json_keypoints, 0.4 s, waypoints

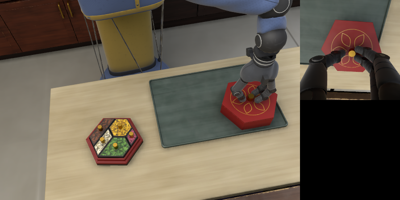R 746 329 879, -1 0 -100, 6 100 0, 25, tips 0 -25 176, 15 23 178, -15 24 178. Camera 1248 -72 1693, -58 7 -81, 22 97 -7
{"arm": {"points": [746.7, 329.1, 998.6, 744.3, 306.4, 878.6, 747.2, 351.8, 878.6], "thumb": [0.0, -24.7, 176.3], "index": [15.2, 23.1, 177.8], "middle": [-15.2, 23.6, 178.2]}}

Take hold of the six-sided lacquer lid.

{"arm": {"points": [746.9, 329.3, 999.0, 744.6, 310.8, 879.0, 747.0, 347.6, 879.0], "thumb": [0.0, -20.6, 176.3], "index": [15.2, 19.1, 177.8], "middle": [-15.2, 18.7, 178.3]}}
